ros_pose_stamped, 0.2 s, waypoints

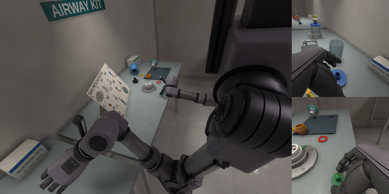R 397 -413 20, 59 0 -81, -25 -95 -18, 20, tips 15 21 124, 22 69 125, 5 43 74, -11 40 66, -27 38 59. L 518 341 243, 64 -19 -74, -28 -96 0, 96, tips 15 12 123, 26 -105 124, 5 -106 125, -16 -106 122, -40 -102 103. Base. Camera 138 433 654, 35 -72 -60, -93 -35 -12
right_pose: {position: {x: 0.3967, y: -0.4132, z: 0.0204}, orientation: {x: -0.939, y: 0.147, z: -0.308, w: 0.049}}
right_gripper: {position: 0.0198}
right_thumb: {thumb_x: 0.0151, thumb_y: 0.0213, thumb_z: 0.1239}
right_index: {index_x: 0.0225, index_y: 0.0689, index_z: 0.1248}
right_middle: {middle_x: 0.0050, middle_y: 0.0434, middle_z: 0.0739}
right_ring: {ring_x: -0.0113, ring_y: 0.0400, ring_z: 0.0659}
right_little: {little_x: -0.0271, little_y: 0.0381, little_z: 0.0594}
left_pose: {position: {x: 0.5181, y: 0.3408, z: 0.2433}, orientation: {x: 0.924, y: -0.131, z: 0.355, w: 0.050}}
left_gripper: {position: 0.0960}
left_thumb: {thumb_x: 0.0150, thumb_y: 0.0120, thumb_z: 0.1231}
left_index: {index_x: 0.0259, index_y: -0.1054, index_z: 0.1244}
left_middle: {middle_x: 0.0050, middle_y: -0.1062, middle_z: 0.1253}
left_ring: {ring_x: -0.0161, ring_y: -0.1063, ring_z: 0.1217}
left_little: {little_x: -0.0397, little_y: -0.1020, little_z: 0.1032}
base: {forward: 0.0000, left: 0.0000, turn_left: 0.000}

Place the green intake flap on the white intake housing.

right_pose: {position: {x: 0.3968, y: -0.4131, z: 0.0206}, orientation: {x: -0.939, y: 0.147, z: -0.308, w: 0.049}}
right_gripper: {position: 0.0181}
right_thumb: {thumb_x: 0.0151, thumb_y: 0.0238, thumb_z: 0.1245}
right_index: {index_x: 0.0225, index_y: 0.0671, index_z: 0.1254}
right_ring: {ring_x: -0.0113, ring_y: 0.0394, ring_z: 0.0657}
right_little: {little_x: -0.0270, little_y: 0.0381, little_z: 0.0588}
left_pose: {position: {x: 0.5182, y: 0.3410, z: 0.2433}, orientation: {x: 0.924, y: -0.131, z: 0.355, w: 0.050}}
